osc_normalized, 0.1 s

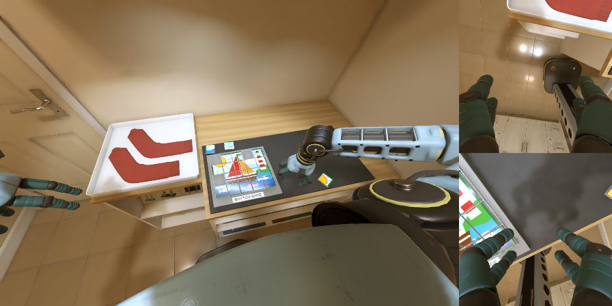R 281 -353 84, 0 0 -100, -64 -77 0, 57, tips 19 -37 131, 19 37 131, -19 37 131, -19 -37 131. L 362 330 282, 0 0 -100, 0 -100 0, 112, tips 19 66 131, 19 -66 131, -19 -66 131, -19 66 131. Base. Camera 120 -26 631, 54 -21 -82, -37 -93 0

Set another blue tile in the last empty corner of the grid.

[-0.011, -0.045, 0.001, 0.007, -0.002, -0.035, -0.04, 0.000, 0.000, 0.000, 0.000, 0.000, 0.000, 0.000, 0.000, 0.000, 0.000, 0.000, 0.000, 0.000, 0.000, 0.000, 0.000, 0.000, 0.000, -1.00, 0.000, 0.000, 0.000, 0.000, 0.000, 0.000, 0.000, 0.000, 0.000, 0.000, 0.000, 0.000, 0.000, 0.000, 0.000]
